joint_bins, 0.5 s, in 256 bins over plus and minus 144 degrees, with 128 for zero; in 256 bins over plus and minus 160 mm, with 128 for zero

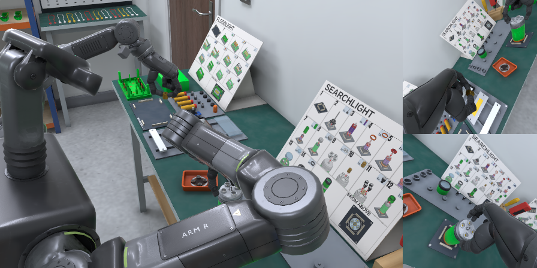R joints 120 23 -95 119 -110 95 -75, 462 -37 940, 5 -1 -100, 98 -19 5, 58, tips 15 11 124, 24 83 125, 6 83 125, -10 40 65, -22 40 57. L joints 126 74 -94 98 109 -74 -14, 493 350 1007, 0 0 -100, -77 64 0, 4, tips 17 -34 106, 18 -60 108, 6 -45 63, -11 -43 56, -22 -42 51. Torso joints 179. Base. Camera 33 -611 1533, 44 72 -53, 85 -52 0

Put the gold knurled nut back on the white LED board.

130 128 130 127 130 129 126 153 128 128 128 128 128 128 128 128 128 128 128 128 129 127 129 128 128 128 128 128 128 128 0 128 128 128 128 128 128 128 128 128 128 128 128 128 128 128 128 128 128 128
